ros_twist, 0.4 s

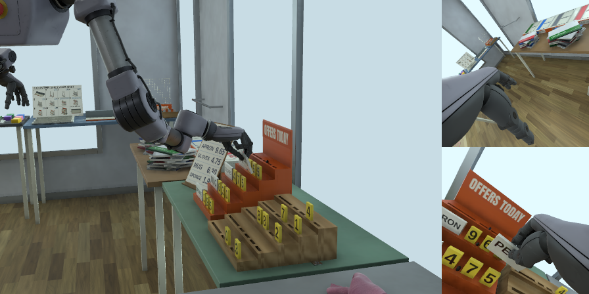R 389 -558 210, 25 -41 -88, 40 -78 48, 0, tips 15 39 124, 21 54 125, 5 53 125, -12 41 57, -27 38 53. L 592 424 345, 0 0 -100, -100 0 0, 96, tips 15 12 123, 26 -105 124, 5 -106 125, -16 -106 122, -40 -102 103. Base. Camera -1168 -868 547, 95 24 -19, 24 -97 -2

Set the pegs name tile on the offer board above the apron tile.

right_twist: {linear: {x: 0.229, y: 0.001, z: 0.049}, angular: {x: -0.29, y: -0.24, z: 0.00}}
right_gripper: {position: 0.000}
right_thumb: {thumb_x: 0.000, thumb_y: 0.000, thumb_z: 0.000}
right_index: {index_x: 0.000, index_y: 0.000, index_z: 0.000}
right_middle: {middle_x: 0.000, middle_y: 0.000, middle_z: 0.000}
right_ring: {ring_x: 0.000, ring_y: 0.000, ring_z: 0.000}
right_little: {little_x: 0.000, little_y: 0.002, little_z: -0.004}
left_twist: {linear: {x: 0.000, y: 0.000, z: 0.000}, angular: {x: 0.00, y: 0.00, z: 0.00}}
left_gripper: {position: 0.096}
left_thumb: {thumb_x: 0.000, thumb_y: 0.000, thumb_z: 0.000}
left_index: {index_x: 0.000, index_y: 0.000, index_z: 0.000}
left_middle: {middle_x: 0.000, middle_y: 0.000, middle_z: 0.000}
left_ring: {ring_x: 0.000, ring_y: 0.000, ring_z: 0.000}
left_little: {little_x: 0.000, little_y: 0.000, little_z: 0.000}
cmd_vel: {linear: {x: 0.000, y: 0.000}, angular: {z: 0.000}}
